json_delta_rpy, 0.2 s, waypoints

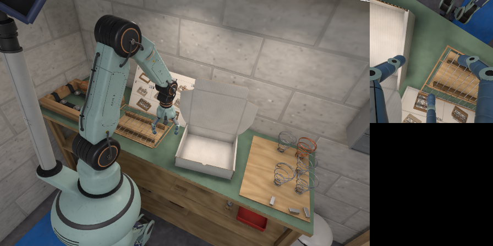R 349 -70 940, 0 0 -100, 6 100 0, 105, tips 0 -60 146, 52 30 147, -53 30 147. Base. Camera -369 -444 1715, 69 26 -67, 42 -91 7

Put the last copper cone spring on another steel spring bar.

{"arm": {"position": {"x": 0.0, "y": -0.3, "z": -0.1}, "index": {"index_x": 0.2, "index_y": 0.0, "index_z": -0.1}, "middle": {"middle_x": -0.1, "middle_y": -0.1, "middle_z": -0.1}}, "base": {"forward": 0.9, "left": -34.1, "turn_left": 0.0}}
